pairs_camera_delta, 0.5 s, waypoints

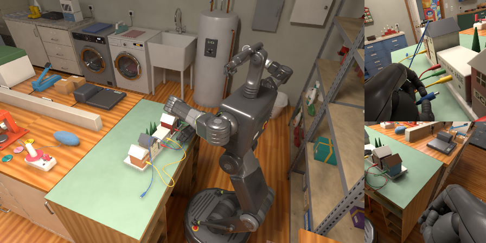R 335 -318 1569, -8 96 25, -99 -11 11, 0, tips 21 44 80, 18 48 125, 6 44 74, -10 40 66, -23 39 60. L -27 118 1385, -58 66 48, 44 -24 87, 0, tips 18 -35 106, 19 -55 108, 7 -45 62, -10 -43 56, -22 -42 51. Base. Camera 1865, 2 -78 -63

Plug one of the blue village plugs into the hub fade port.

R: position x=+0 y=+0 z=+1 rotation rx=-0.1 ry=+0.0 rz=+0.0 thumb thumb_x=+0 thumb_y=+0 thumb_z=+0 index index_x=+0 index_y=+0 index_z=+0 middle middle_x=+0 middle_y=+0 middle_z=+1 ring ring_x=+0 ring_y=-1 ring_z=+1 little little_x=+0 little_y=+0 little_z=+0 | L: position x=+0 y=+1 z=+2 rotation rx=+0.1 ry=+0.2 rz=+0.0 grip=-1 thumb thumb_x=+1 thumb_y=-10 thumb_z=-5 index index_x=+2 index_y=+10 index_z=-7 middle middle_x=+0 middle_y=+0 middle_z=+0 ring ring_x=+0 ring_y=+0 ring_z=+0 little little_x=+0 little_y=+0 little_z=+0 | base forward=+0 left=+0 turn_left=+0.0
